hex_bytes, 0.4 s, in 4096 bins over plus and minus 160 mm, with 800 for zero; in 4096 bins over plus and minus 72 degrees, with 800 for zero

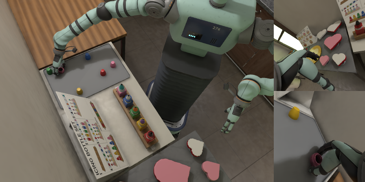R -385 1119 673, 0 100 0, -44 0 -90, 48, tips 12 9 104, 18 69 105, 4 70 106. L 458 892 298, 0 100 0, 31 0 95, 81, tips 13 10 103, 18 -89 104, 3 -90 105. Base. Camera 1137, 6 90 44, 100 -7 0

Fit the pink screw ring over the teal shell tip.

7F57FD7FD8008008008177FE8518017FA7AE8007F37B47FF800800800800800800000800800800800800800800800800800800800
